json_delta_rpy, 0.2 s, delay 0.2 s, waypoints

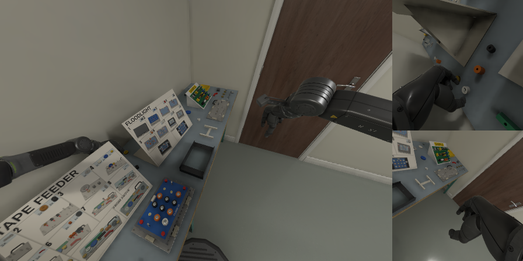R 489 -241 303, 0 0 -100, 100 -5 0, 27, tips 15 17 124, 15 76 126, 7 43 74, -10 41 66, -21 39 60. L 500 496 39, 12 23 -96, -79 61 5, 23, tips 15 -21 124, 16 -73 125, 6 -44 74, -10 -40 66, -21 -39 60. Base. Head 4 42. Camera 76 7 650, 74 5 -67, 7 -100 0

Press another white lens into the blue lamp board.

{"right": {"position": {"x": -0.6, "y": -0.2, "z": 0.2}, "rotation": {"roll": 0.3, "pitch": -0.2, "yaw": 0.2}, "thumb": {"thumb_x": 0.1, "thumb_y": 0.1, "thumb_z": 0.0}, "middle": {"middle_x": 0.0, "middle_y": 0.2, "middle_z": -0.2}, "ring": {"ring_x": 0.0, "ring_y": 0.0, "ring_z": -0.5}, "little": {"little_x": -0.7, "little_y": 0.2, "little_z": -0.1}}, "left": {"position": {"x": -0.3, "y": -0.1, "z": -2.7}, "rotation": {"roll": 0.3, "pitch": 0.0, "yaw": -0.6}, "grip": 0.22, "thumb": {"thumb_x": -0.1, "thumb_y": -2.1, "thumb_z": 0.0}, "index": {"index_x": 0.0, "index_y": 2.1, "index_z": 0.0}, "middle": {"middle_x": 0.0, "middle_y": -0.1, "middle_z": 0.2}, "ring": {"ring_x": 0.0, "ring_y": -0.1, "ring_z": 0.0}, "little": {"little_x": 0.2, "little_y": 0.1, "little_z": 0.0}}, "base": {"forward": -0.1, "left": -0.1, "turn_left": 0.0}}
